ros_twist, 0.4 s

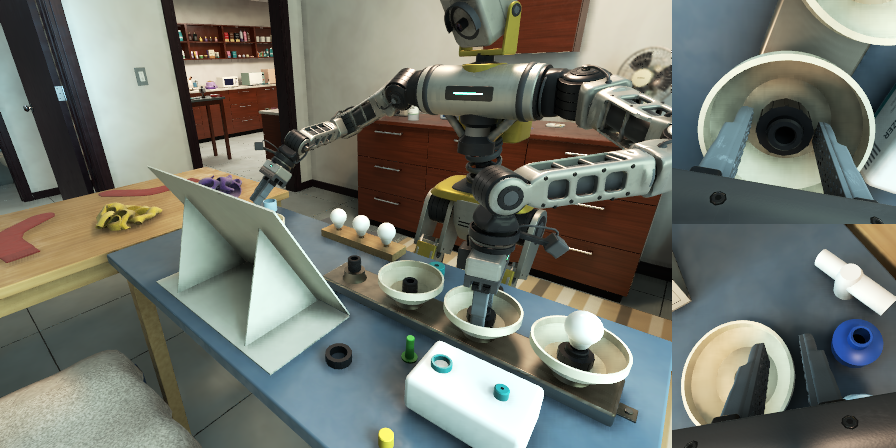R 424 -478 82, 66 -21 -72, -29 -96 0, 27. L 484 239 66, 0 0 -100, 98 21 0, 51. Base. Camera 999 422 450, -65 -65 -40, -69 72 -4

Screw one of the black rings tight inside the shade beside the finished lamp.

right_twist: {linear: {x: 0.000, y: 0.000, z: 0.000}, angular: {x: 0.00, y: 0.00, z: 0.00}}
right_gripper: {position: 0.027}
left_twist: {linear: {x: 0.001, y: 0.000, z: -0.001}, angular: {x: 0.00, y: 0.00, z: 0.63}}
left_gripper: {position: 0.038}
cmd_vel: {linear: {x: 0.000, y: 0.000}, angular: {z: 0.000}}
